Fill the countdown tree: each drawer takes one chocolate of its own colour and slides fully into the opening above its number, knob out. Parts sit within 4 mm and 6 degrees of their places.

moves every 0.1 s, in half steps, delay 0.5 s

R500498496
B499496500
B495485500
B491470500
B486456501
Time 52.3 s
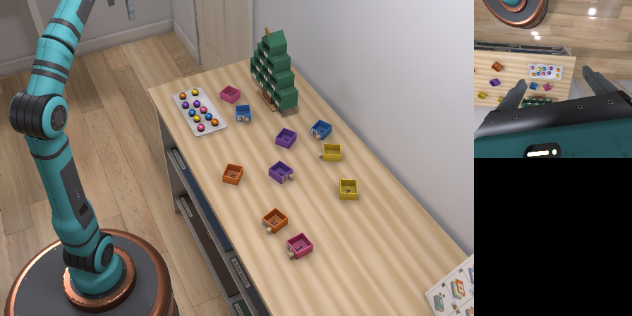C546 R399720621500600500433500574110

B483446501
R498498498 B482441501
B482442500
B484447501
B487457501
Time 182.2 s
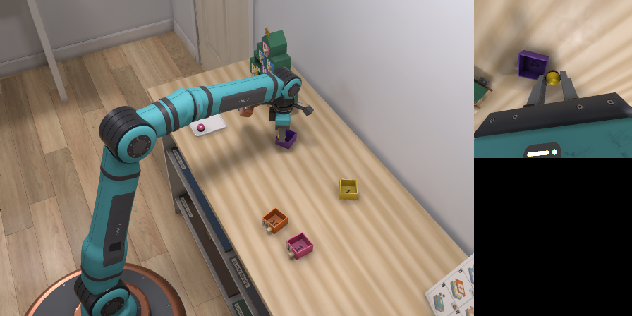C546 R531819574499600501493501400029

R612500391
R607502396
R596502405
R573502428
R550500452
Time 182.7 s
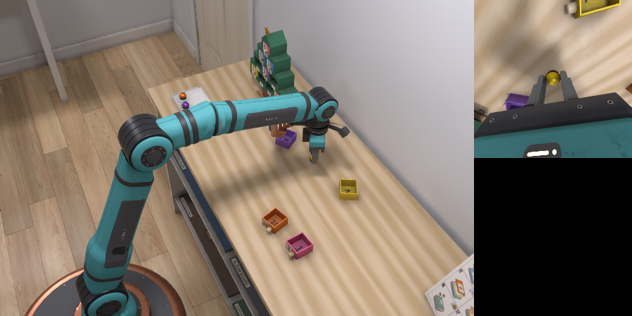C546 R557820549499600501492501400029

R525496477
R509496491
hold
hold
hold
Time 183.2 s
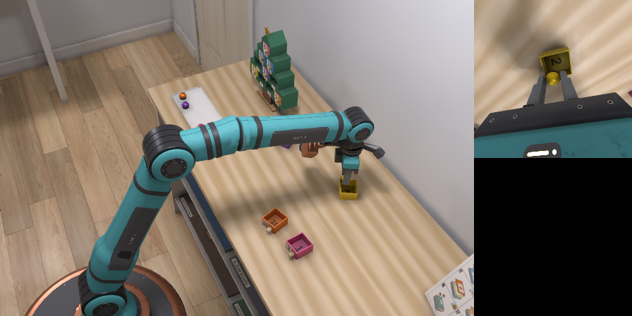C546 R577821529499600500492500400029

hold
R496498502
R494498503
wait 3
R498514500
R498532500
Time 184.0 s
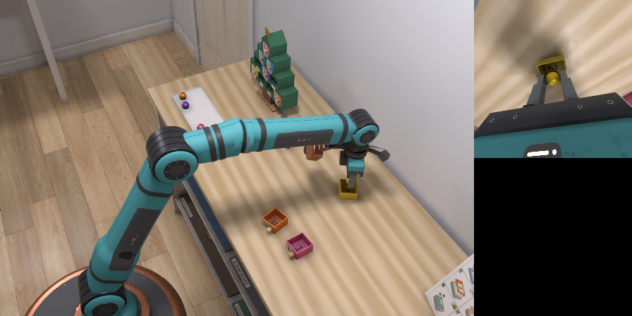C546 R578821528500600500492500400029

R500544500
R500542500
R498532500
R496524500
R498512500
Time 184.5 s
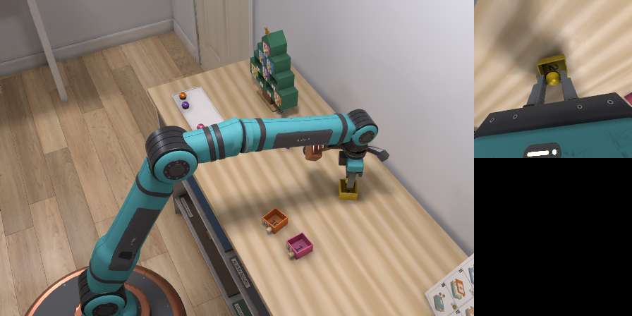C546 R578823528500600500492500400029

R498504500500500500504
hold
hold
hold
hold
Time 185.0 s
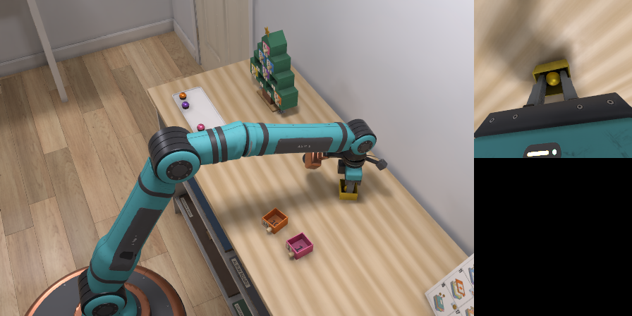C546 R578831528500600500492500400029

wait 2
R498480502
R498462502500502498500
R498450502500508496500
R498450504501520494497
R499460512497548490500
R500472520494576483500
R497482526490598481500
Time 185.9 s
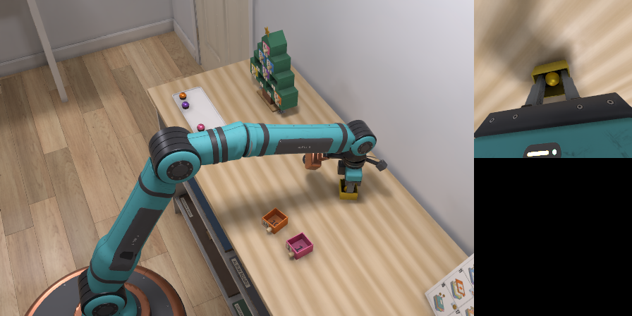C546 R578830528500600500492500400033

R497488526487606478500
R495494524482610480500
R493498525480612483497
R489500525477612487500
R487500527477608491500
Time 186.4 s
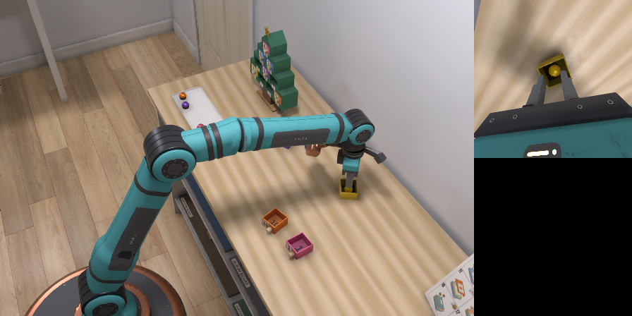C546 R578822531507600496459500409030

R486500529479588493500
R489502527484560498500
R492502519492532499500
hold
hold
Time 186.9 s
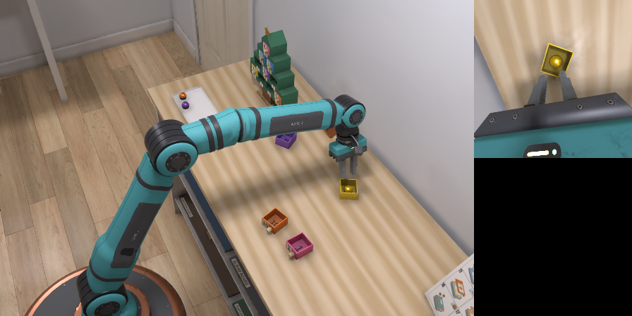C546 R577821536507596474404499472027

hold
hold
R498514498
R497532494
R497546492
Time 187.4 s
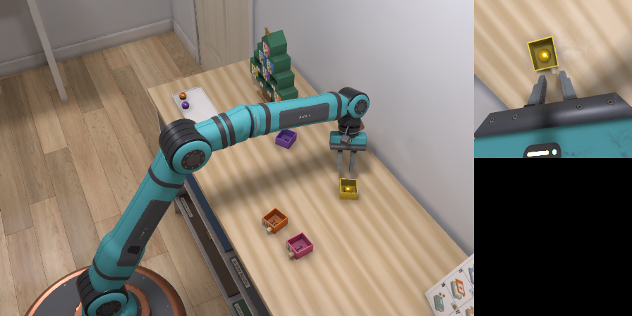C546 R576822541497593464400500508027

R497544492
R497532494
R497520496
R496510498
hold
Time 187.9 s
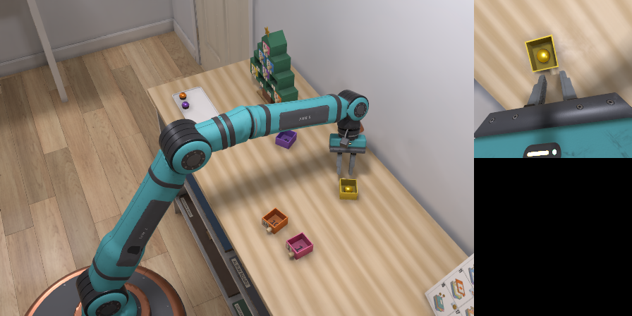C546 R576827540497593465400500508027

hold
hold
R498496500500500500473
hold
hold
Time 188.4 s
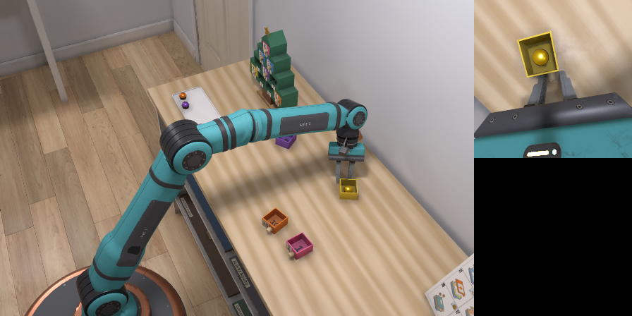C546 R576833539497593465400500508027

hold
hold
hold
R494484503498492502500
R485470510498482504500
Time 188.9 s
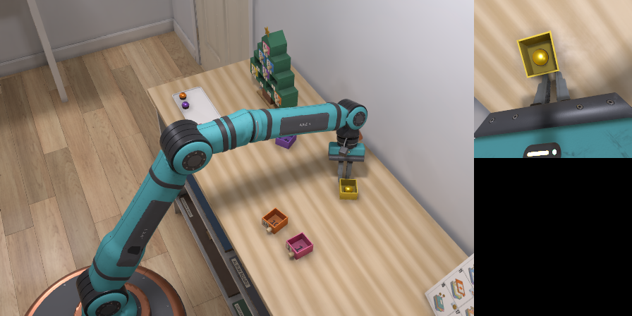C546 R576832539497593465400500508012

R467456524497466508500
R447450540495452511500
R425452557495442511500
R407458571495440509500
R398468580495444505500
R395474584496448503500
R395480586498450502500
R395482588500454500500
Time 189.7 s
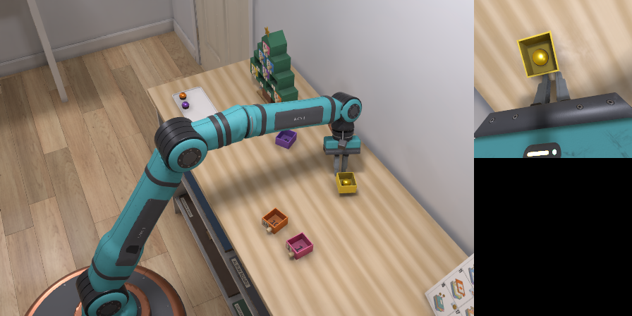C546 R569825544501592462401495485012

R395486588500458498500
R394488590500460498500
R396490592500462500500
R398492592500462500500
R400492595500464500500
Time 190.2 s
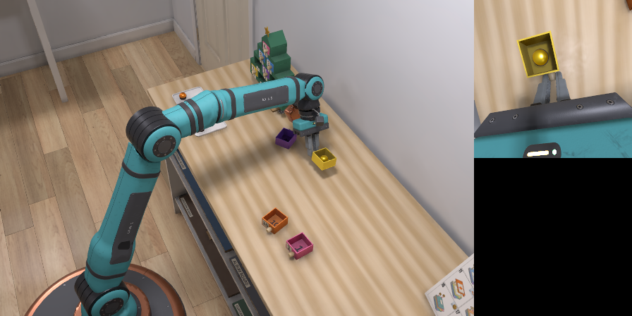C546 R547820562514591462417490445012

R402494597498464498500
R403492601500462498500
R407492604500460498500
R411492606500454500500
R418494611500450500500
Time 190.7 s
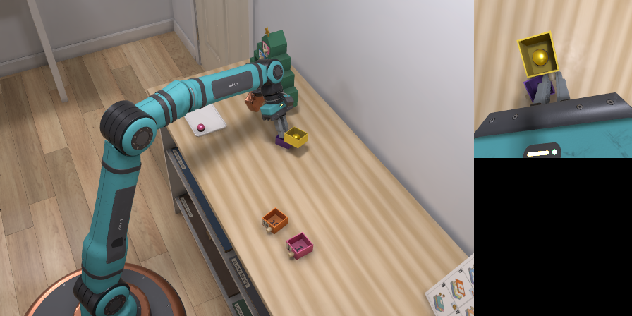C546 R524818583527591467438490422012

R426494614500444500500
R435494617502440498500
R448494611504436498500
R463496602506436497500
R483496587512438497500
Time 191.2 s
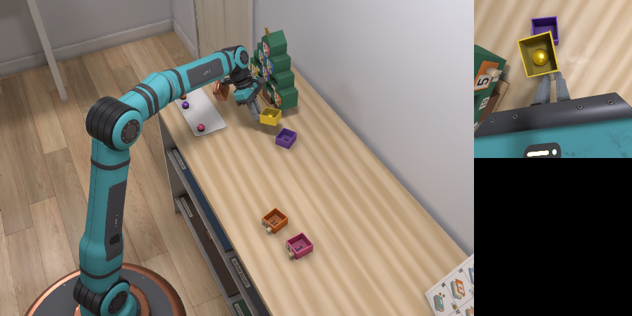C546 R503816607537590477465490407012

R497496572516444500500
R510496552516458500500
R516496534512474501500
R516496516506488501500
hold
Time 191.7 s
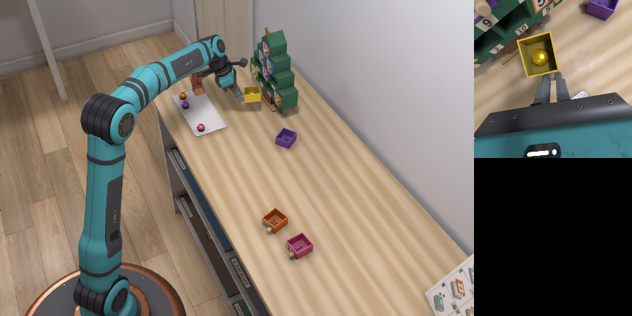C546 R490816632545590498512492401012

hold
hold
hold
R500498498
R502498496
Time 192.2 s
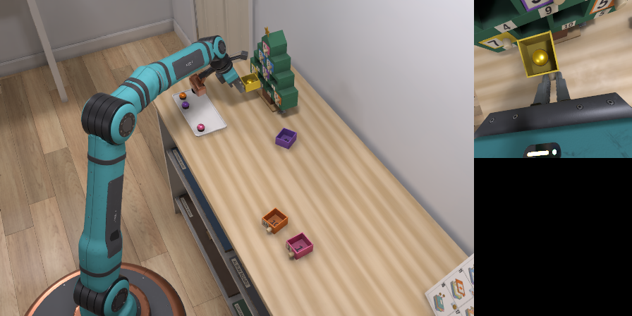C546 R492816642542589516536500407012

hold
R503498494
R500498496
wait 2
R506496503
R513496508
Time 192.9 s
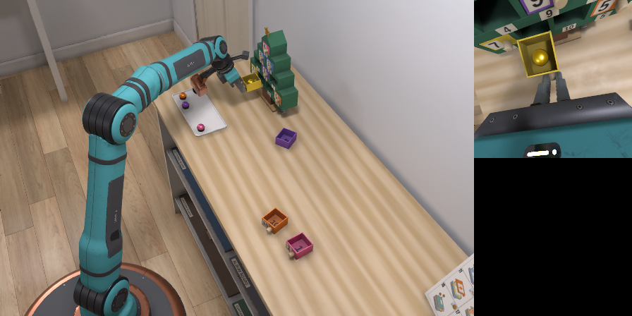C546 R492816642542589516536500407012

R515498508
R511498505
R506498503
R503500504
R505500505
R510496503502498502500
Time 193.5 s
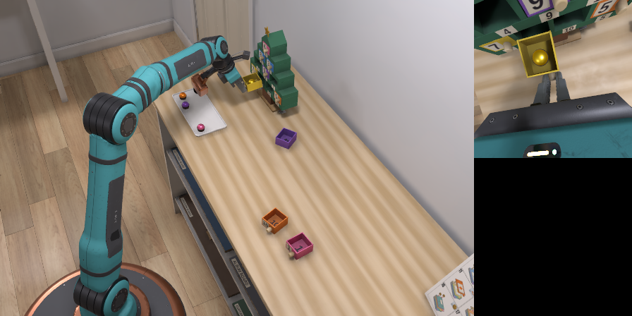C546 R494816643542589516536500407012

R520488500502492498500
R528484499503486494500
R530486502505488489500
R530490506508494485500
R527494509508500483500
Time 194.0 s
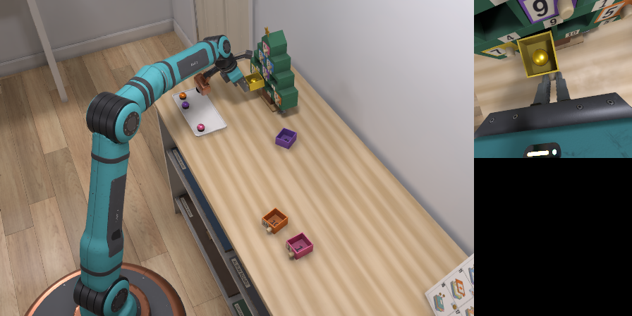C546 R495816644542589516536500407012

R525496511508500483500
R525496511508500483500
R527496509510500483500
R525496509508500483500
R523496509508500485500
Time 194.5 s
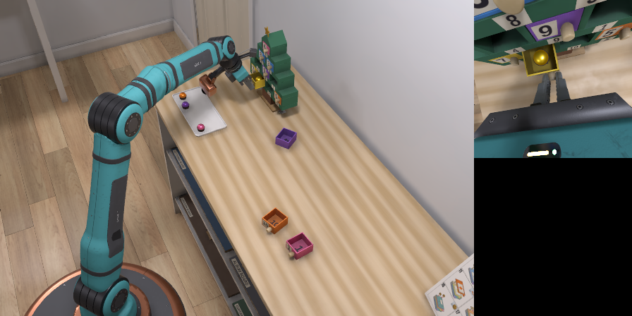C546 R501815645546586522543501410012

R519496508
R515496506
R512496501
R508496501
hold
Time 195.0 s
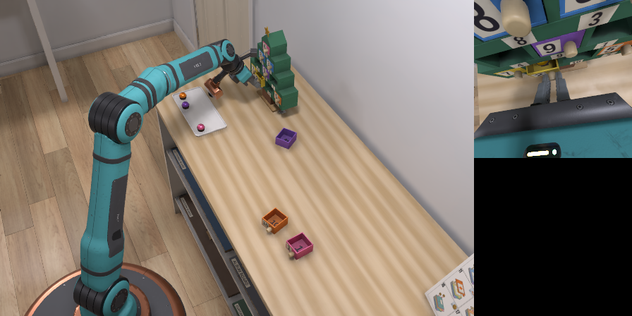C546 R507815648557578527543500409012

hold
hold
R502498498502500498516
hold
R502498498
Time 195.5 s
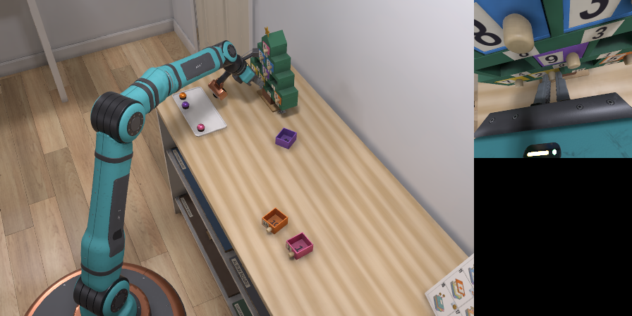C546 R510815650559576528543500410012

hold
R495496493
R481494488
R460494481498504502500
R436494480497512506500
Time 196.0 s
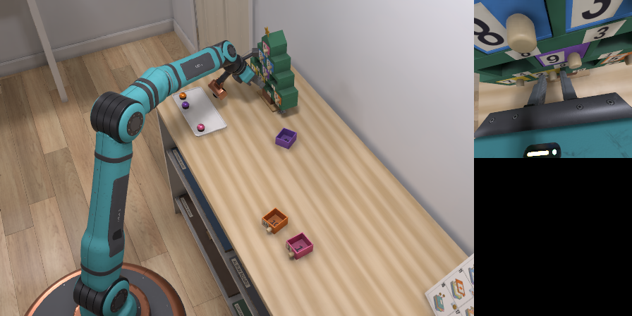C546 R510815650559575529543501410027

R411502485496532514500
R388508490493556523500
R372514494494580534512
R361514499497594542500
R357516501503600545500
R354514504509602545500
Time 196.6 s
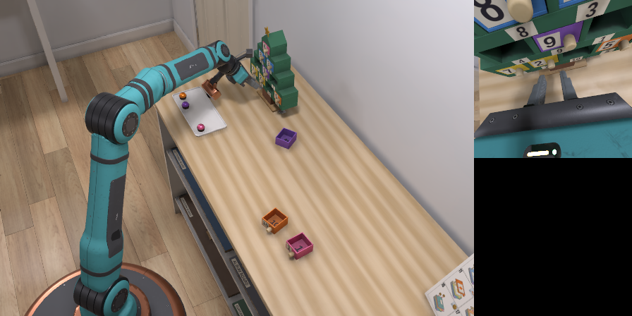C546 R500814647559577523536501407028

R354514506517604542500
R353514512523604541500
R357512515528600536500
R365510518531594530500
R387508517528578521500
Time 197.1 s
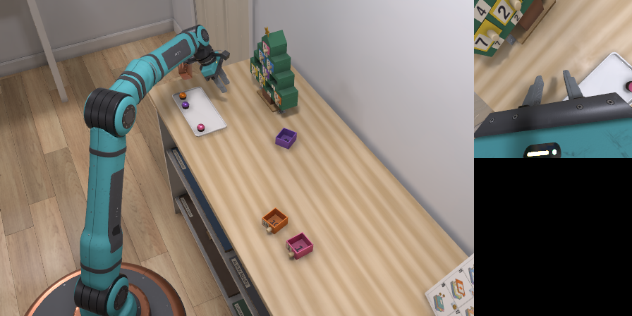C546 R470818647537592489468502405040

R416504512522556515500
R449502508513532510500
R478500501507514505500
R492498499
hold
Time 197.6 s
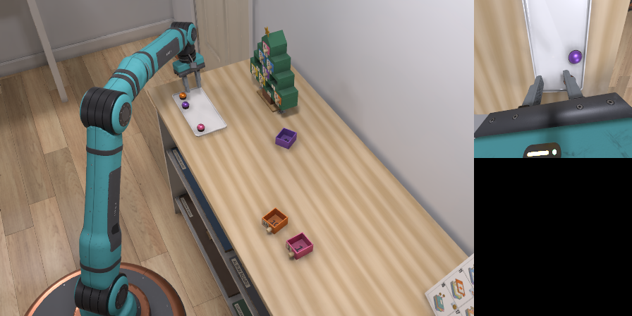C546 R439821651505600494411501453040

hold
hold
hold
hold
R500496498
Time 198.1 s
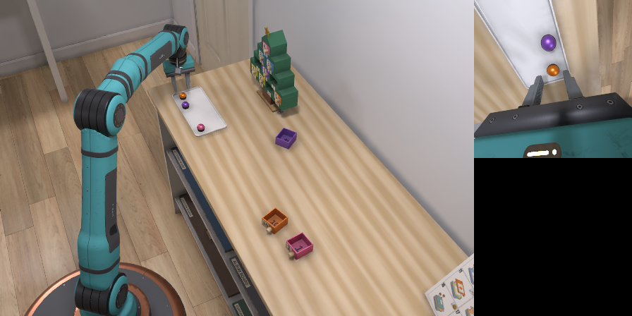C546 R433822652500600500406500467040

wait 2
R500512498
R500526498
R500540498
R500538498
R500528496
R500518498
hold
R498502498
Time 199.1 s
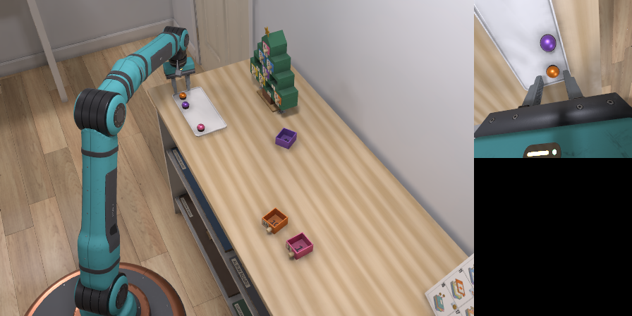C546 R433826652500600500406500467040

hold
R500498498500500500497
R500496498
R500496498500502500497
hold
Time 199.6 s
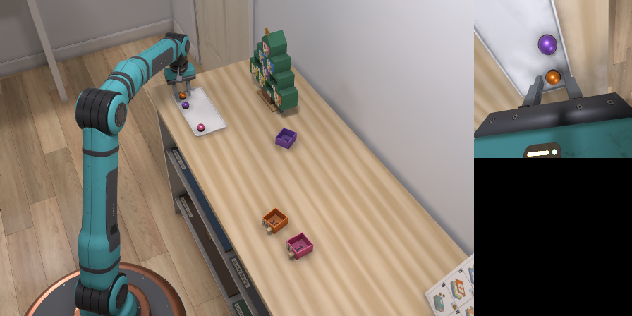C546 R433831652500600500406500467040

R500496498500500500497
hold
R500498498500500500497
hold
R498498496500500500497
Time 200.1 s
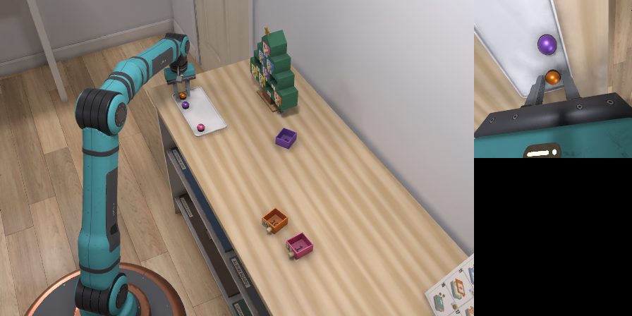C546 R433831652500600500406500467034

hold
hold
R500498498
hold
hold
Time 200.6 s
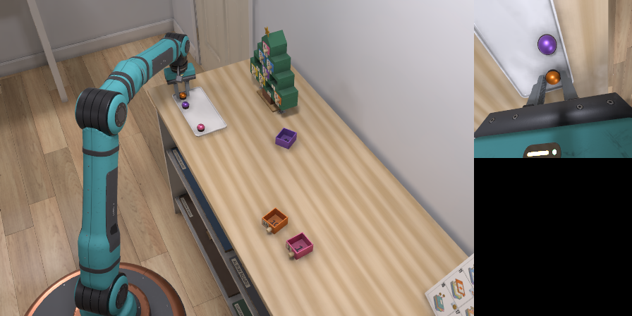C546 R433831652500600500406500467029

R503484494500506500500
R508468485500518500500
R525446461500542500500
R542434433500566498500
R562436401500580498500
R573446378500584498500
R579464365498580500500
R580474359498574500500
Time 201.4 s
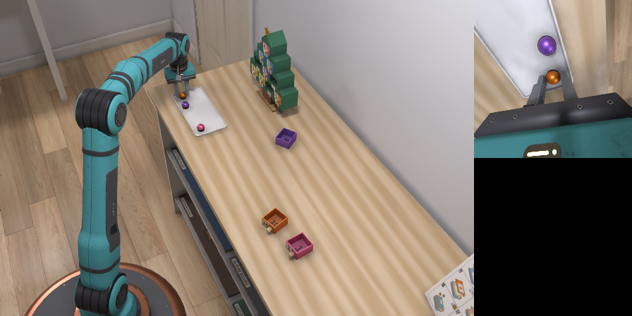C546 R434828651500600499404500473029

R578486358498570500500
R578490356498566498500
R578496354498564498500
R578498354498562500500
R578502354498560500500
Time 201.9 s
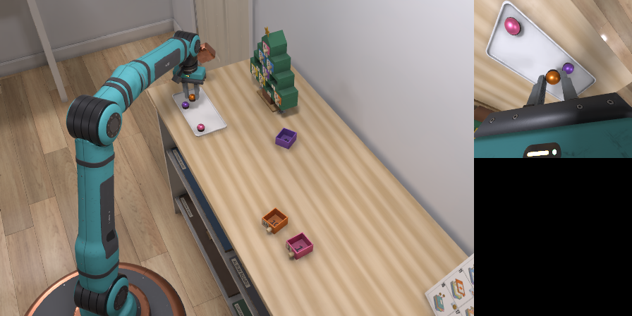C546 R448817627500600499406500533029

R578502356498560500500
R578504356498560498500
R576504354500562498500
R576504354500562498500
R574504354498562498500
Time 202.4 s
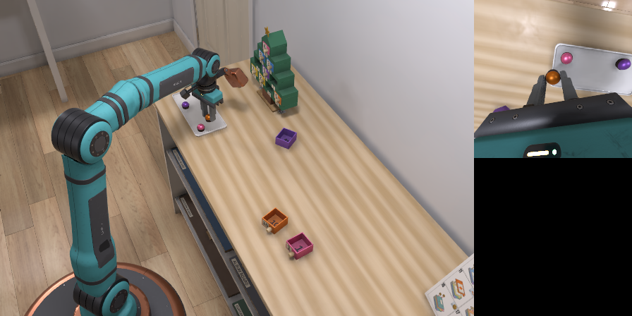C546 R466816595499600499435500576029

R576504356498562498500
R576504354498564498500
R576504354500564498500
R574504354498564498500
R574504354498564498500
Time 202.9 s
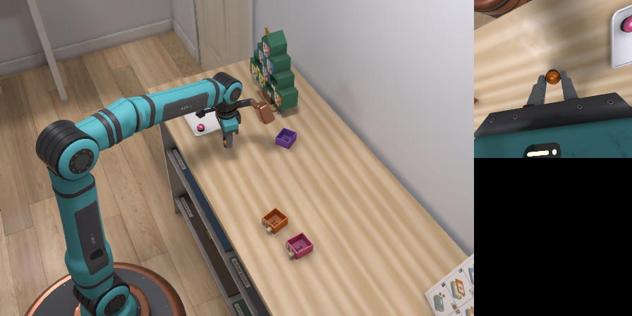C546 R483817563499600500478500597029

R574506354498564498500
R574506356498564498500
R571508362498562500500
R560508384498552500500
R545506411498538500500
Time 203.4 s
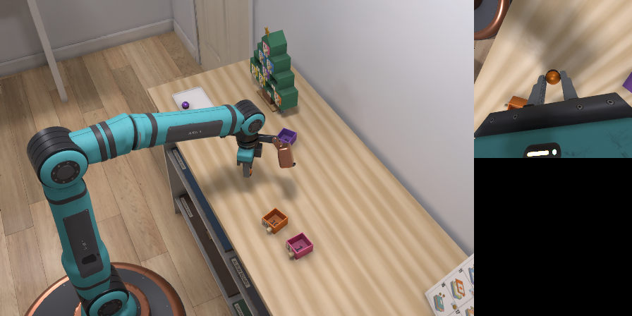C546 R500818531499600501528500596029

R524502451496522498500
hold
R500498496
hold
hold
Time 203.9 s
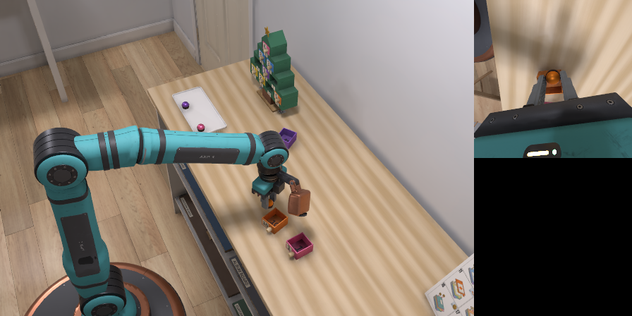C546 R515820501499600501568500573029

hold
hold
R498498502
R496498503
hold
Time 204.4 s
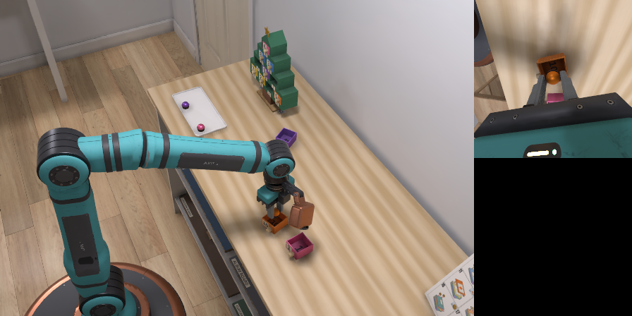C546 R517820497500600500573500568029

hold
R498498500
hold
R498500500
R498516500
R498532498
R498544498
R498544498
R498536500
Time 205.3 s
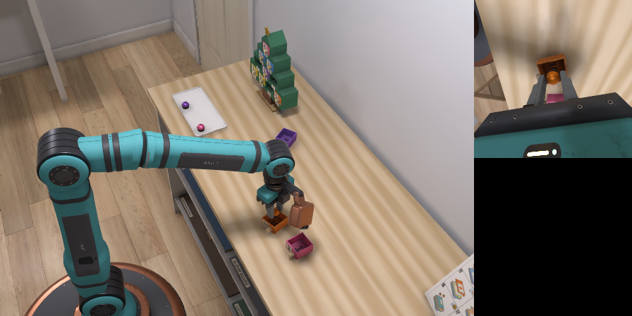C546 R517820497500600500573500568029

R498524500
R498512502
R498506500502500500504
hold
R498500500
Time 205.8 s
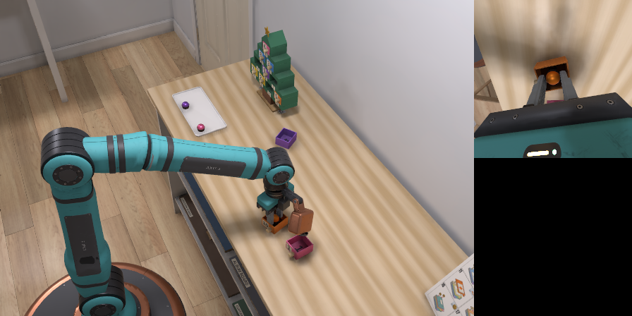C546 R517829497500600500573500568029

hold
hold
hold
hold
R498480500
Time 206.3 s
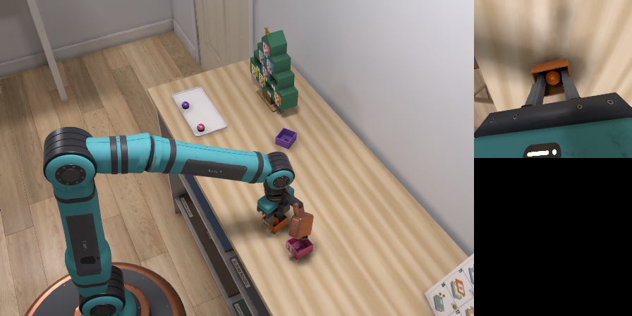C546 R517832497500600501573500568033

R498464500
R496450500500506500500
R492452497504518502497
R489460493509548505500
R484470486515576510500
R480482481521600511500
R480490479525612507500
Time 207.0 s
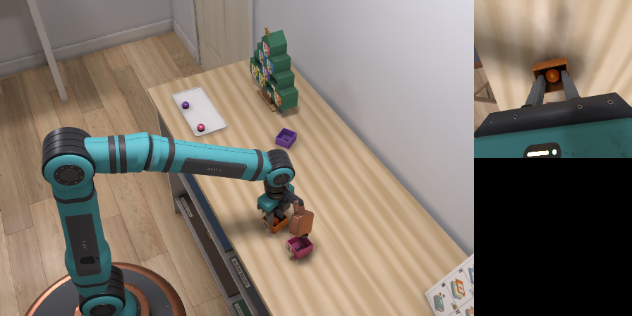C546 R517827497500600501573500568033

R483494478528618501500
R485496476529618497500
R485500474527614493500
R487502474523606491500
R485502474517582490500
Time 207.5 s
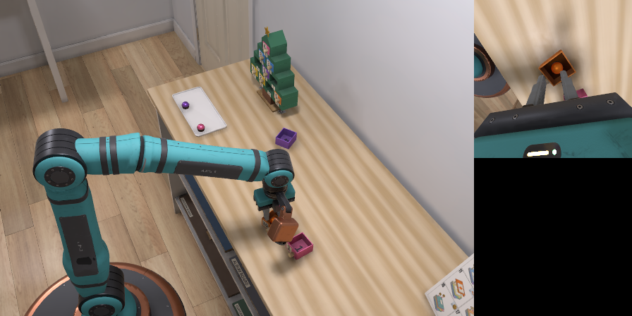C546 R514821494498599514599499516030

R487502476511554493500
R490502483504526497500
hold
hold
hold
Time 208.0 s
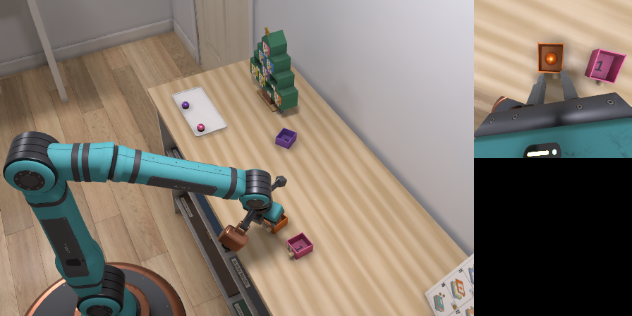C546 R512821488522594526576500436030

R500516502
R502534504
R503546506
R505544507
R503532504
R502522502
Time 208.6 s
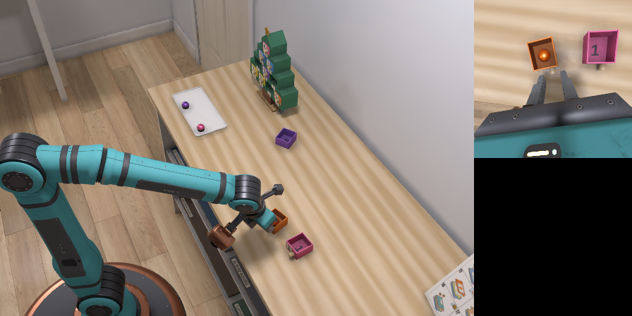C546 R511822486526593525569500427030

hold
R498502502
hold
R498498500498500498470
hold
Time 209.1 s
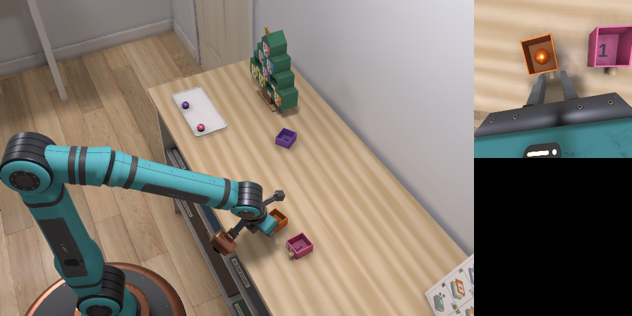C546 R512831487526593525569500427030

hold
hold
hold
R498498500
hold
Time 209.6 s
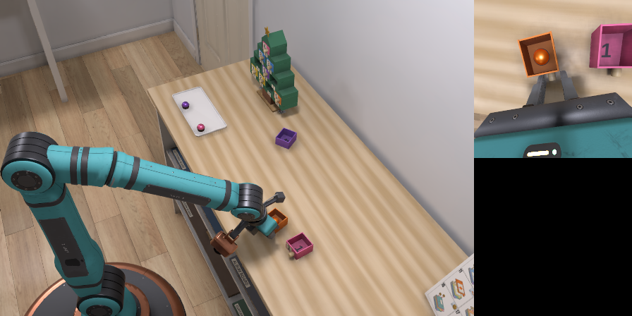C546 R512832488526593525569500427018

hold
R498490502
R498482504500496500500
R496474516497484496500
R495474526495470493500
R491478537491458489500
R491482541492450487500
R491484543495448487500
R491486541499448492500
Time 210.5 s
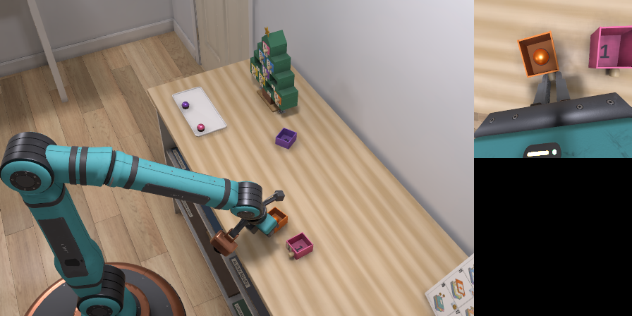C546 R512830488526593525571499429012

R489488543500448496500
R487490543500448500500
R487490543502446500500
R487492545502444500500
R486492547502442500500
